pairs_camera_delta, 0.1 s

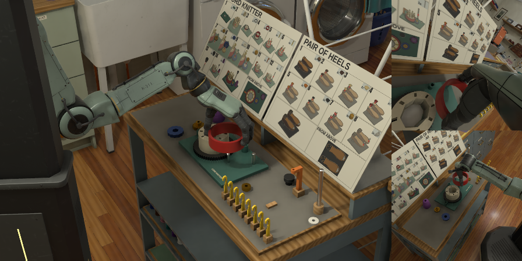R 93 8 1870, 5 83 55, 96 11 -26, 105, tips 20 -5 149, 27 119 150, 5 120 150, -16 114 145. Base. Camera 1202, -5 -83 -56

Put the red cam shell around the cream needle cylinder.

position x=-27 y=-29 z=+46 rotation rx=+0.2 ry=-3.7 rz=-2.2 grip=-15 thumb thumb_x=+0 thumb_y=+18 thumb_z=+2 index index_x=-1 index_y=-10 index_z=+2 middle middle_x=+0 middle_y=-8 middle_z=+0 ring ring_x=+0 ring_y=+0 ring_z=+0 | base forward=+0 left=+0 turn_left=+0.0
